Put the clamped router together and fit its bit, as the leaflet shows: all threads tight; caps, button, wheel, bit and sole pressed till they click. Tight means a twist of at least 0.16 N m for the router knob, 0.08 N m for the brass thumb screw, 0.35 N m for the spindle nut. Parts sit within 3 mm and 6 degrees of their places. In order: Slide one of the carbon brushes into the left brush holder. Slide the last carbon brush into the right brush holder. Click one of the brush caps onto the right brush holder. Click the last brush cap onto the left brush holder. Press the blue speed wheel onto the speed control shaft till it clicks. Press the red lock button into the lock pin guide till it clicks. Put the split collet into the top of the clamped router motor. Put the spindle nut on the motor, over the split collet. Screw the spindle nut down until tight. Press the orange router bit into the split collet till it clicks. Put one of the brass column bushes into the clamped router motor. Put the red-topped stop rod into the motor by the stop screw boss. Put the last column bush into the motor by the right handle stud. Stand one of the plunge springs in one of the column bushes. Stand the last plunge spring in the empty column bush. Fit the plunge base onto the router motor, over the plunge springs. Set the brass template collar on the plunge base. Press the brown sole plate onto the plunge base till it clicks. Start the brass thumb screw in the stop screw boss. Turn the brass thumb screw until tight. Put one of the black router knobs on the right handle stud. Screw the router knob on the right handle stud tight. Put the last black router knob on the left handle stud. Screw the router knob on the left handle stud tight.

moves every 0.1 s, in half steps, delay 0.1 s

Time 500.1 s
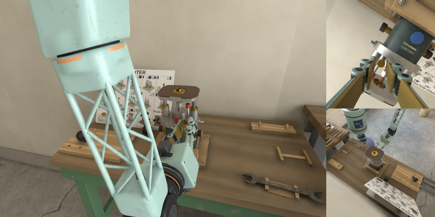C527 R515591390530500595423558524027e480474313

R500500500476500422500
R500500500476500422500
R500500500476500422500
R500500500476500424500
R500500500476500424500
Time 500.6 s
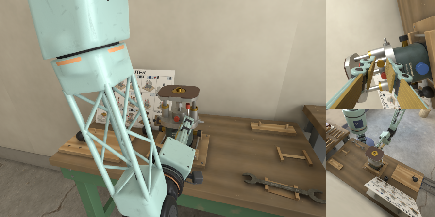C527 R515591390530500595475596508026e480474313

R500500500476500422500
R500500500476500422500
R500500500476500422500
R500500500476500422500
R500500500474500422500
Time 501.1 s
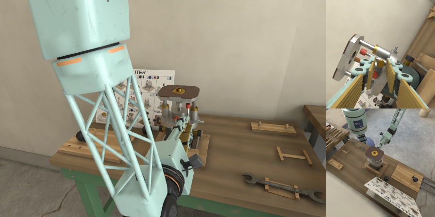C527 R515591390530500595545588486026e480474313

R500500500474500422500
R500498500476500422500
R500500500476500422500
R500500500476500422500
R500500500476500422484
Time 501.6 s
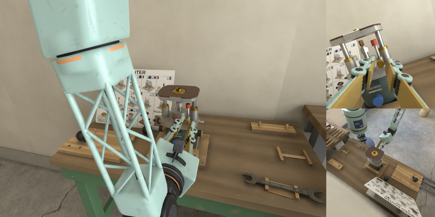C527 R515591390530500595591531471026e480473313

R500500500483500442500
R500500500491500473500
hold
R500500500501500502500
R500500500507500521500
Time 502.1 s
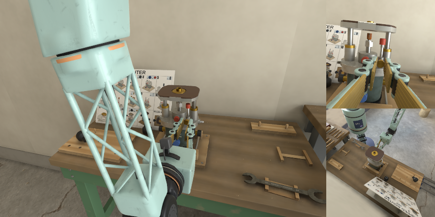C527 R515591390530500595595506470017e480473313

R500500500515500552500
R500500500523500573500
R500500500524500578500
R500500500524500578500
R500500500524500578500
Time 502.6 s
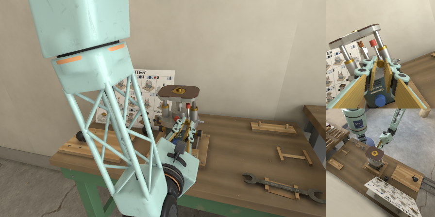C527 R515591390530500595574563477017e481473313

R500500500524500578500
R500500500524500578500
R500500500524500578500
R500500500524500578500
R500500500524500578500
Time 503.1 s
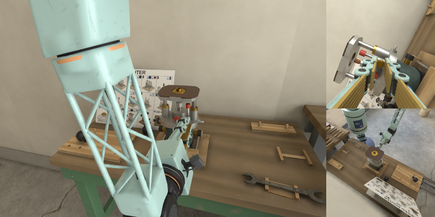C527 R515591390530500595512599496017e480473313

R500500500524500578500
R500500500524500578500
R500500500524500576500
R500500500524500578500
R500500500524500578500
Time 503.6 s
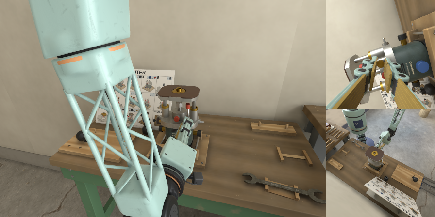C527 R515591390530500596444581517017e480474313

R500498500524500578500
R500498500524500578500
R500498500524500578500
R500498500524500578500
R499498498524500578500
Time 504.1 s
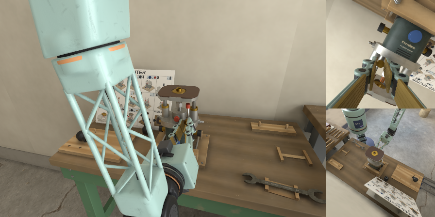C527 R515591390530500596406518529017e480473313

R499498498524500578500
R499498498526502578500
R500498500526502578500
R500498500524500578500
R501498498524500578500
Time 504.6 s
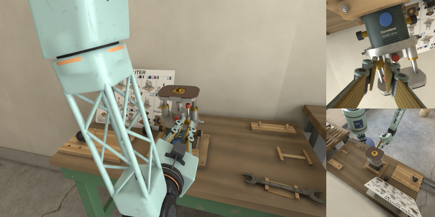C527 R515591390530500595420446525017e480474313

R499498498524500578500
R499500498526502578500
R501500498524502578500
R501500498524500578500
R501500498524500578500
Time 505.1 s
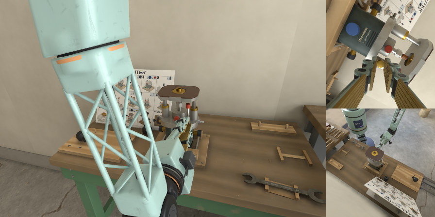C527 R515591390529500596478403507017e480473313

R501500498524502578500
R499500498524502578500
R501500498524500578500
R501500498524500578500
R501500498524500578500
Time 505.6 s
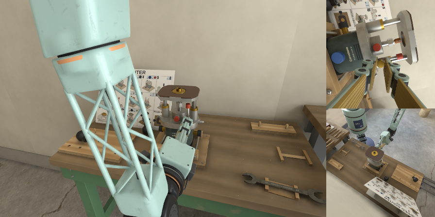C527 R515591390529500596554418483017e480474313

R499500498524502578500
R499500498524500578500
R499500498520500569500
R501500498512500538500
hold
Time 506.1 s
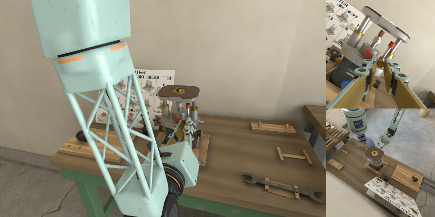C527 R515591390530500595588460473017e481473313

R499500498501500502500
hold
hold
R500500500499500498510
R500500500499500498509
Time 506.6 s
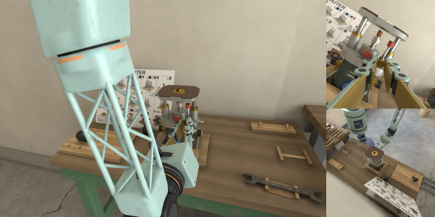C527 R515591390530500596588461473020e481473313

hold
R500500500498500492500
R502500499489500466500
R502500499482500439500
R500500500477500425500
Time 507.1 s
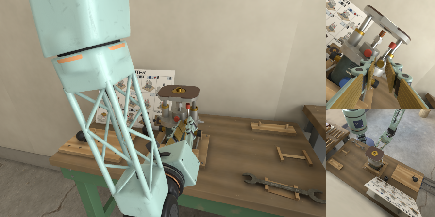C527 R516591390530500596576440476026e481473313

R498502501476500422500
R500500500476500422500
R500500500476500422500
R500500500476500422500
R500500500476500422500
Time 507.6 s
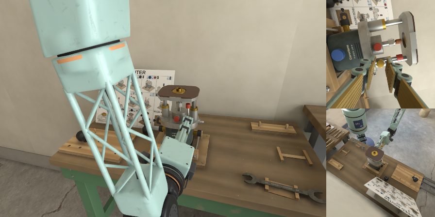C527 R515591390530500595516401495026e481473313

R500500500476500422500
R500500500476500422500
R500500500476500422500
R500500500476500422500
R500500500476500422500
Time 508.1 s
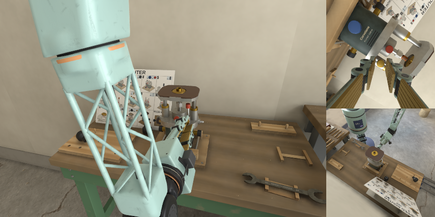C527 R516591390530500595447417517026e481473313

R500500500476500422500
R500500500476500422500
R500500500476498422500
R500500500476498424500
R500500500476500422500
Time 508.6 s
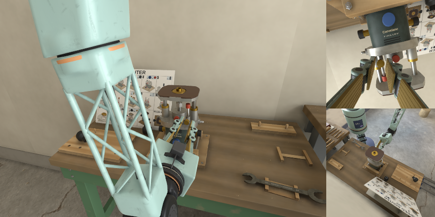C527 R516591390530500596405486529026e481473313

R500500500476500422500
R500500500476500422500
R500500500476500422500
R500500500476500422500
R500500500476500422500
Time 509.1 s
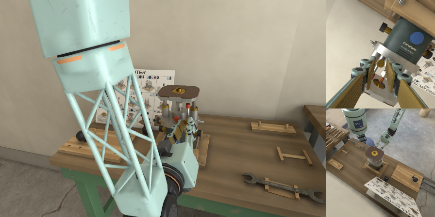C527 R516591390530500595422558524026e480474313

R500500500476500422500
R500500500476500422500
R500500500476500424500
R500500500476500424500
R500500500476500422500
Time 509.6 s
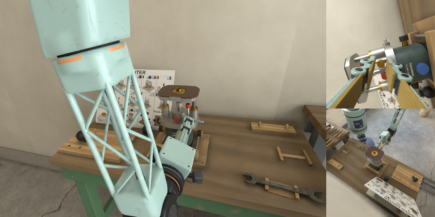C527 R516591390530500595475596508026e480474313

R500500500476500422500
R500500500476498422500
R500500500476500422500
R500500500476500422500
R500500500476500422500
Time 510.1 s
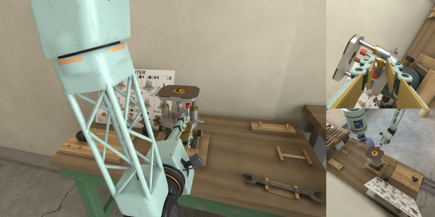C527 R515591390530500595545588486026e480474313

R500500500476500422500
R500500500476500422500
R500500500476500422500
R500500500476500422500
R500500500476500422484
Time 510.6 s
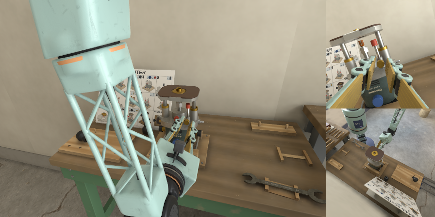C527 R515591390530500596593524471026e480474313

R500500500481500443500
R500500500491500473500
hold
R500500500501500502500
R500500500508500523500
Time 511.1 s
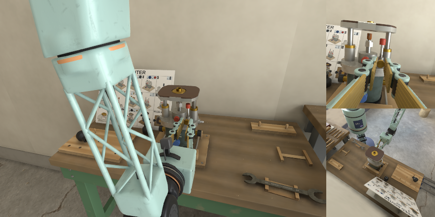C527 R515591390530500596595504470017e481473313

R500500500515500552500
R500500500523500573500
R500500500524500578500
R500500500524500578500
R500500500524500578500
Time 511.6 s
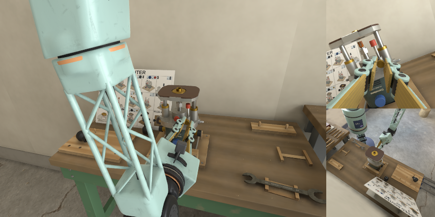C527 R516591390530500596574563477017e480474313

R500500500524500578500
R500500500524500578500
R500500500524500578500
R500500500524500578500
R500500500524500578500
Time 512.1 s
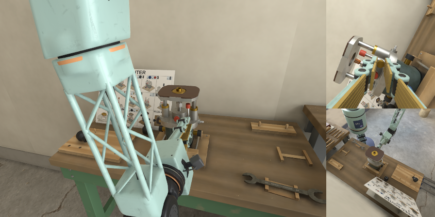C527 R516591390530500595505600499017e480474313

R500500500524500578500
R500500500524500578500
R500500500524500578500
R500498500524500578500
R500498500524500576500
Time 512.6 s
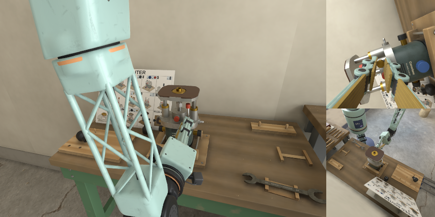C527 R516591390530500595438576519017e480474313

R500498500524500576500
R500498500524500578500
R500498500524500578500
R500498500524500578500
R500498500526500578500
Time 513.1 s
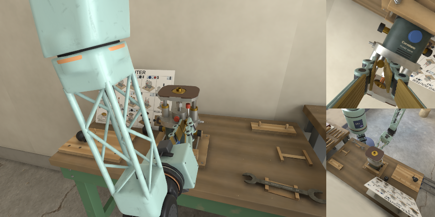C527 R515591390530501595406519529017e481473313

R500498500526500578500
R500498500526500578500
R500498500524500578500
R500498500524500578500
R502498499524500578500
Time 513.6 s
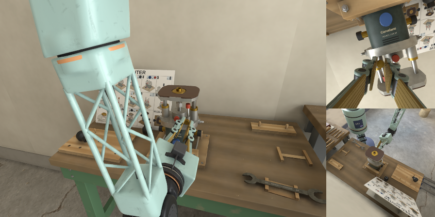C527 R515591390530501595420446525017e481473313

R502498499526500578500
R501498498526502578500
R501498498524502578500
R501498498524500578500
R502500499524500578500
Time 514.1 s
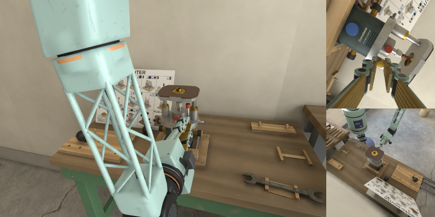C527 R515591390529500596478403507017e481473313

R501500498524502578500
R501500498524502578500
R501500498524500578500
R501500498524500578500
R501500498524502578500
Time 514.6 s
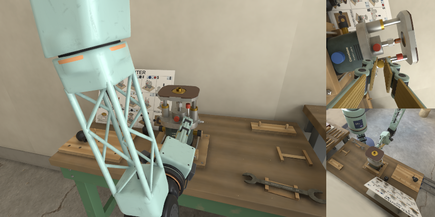C527 R515591390529500596548414485017e481474314

R501500498524502578500
R501500498524500578500
R501500498522500569500
R501500498512500538500
R499500498503500512500
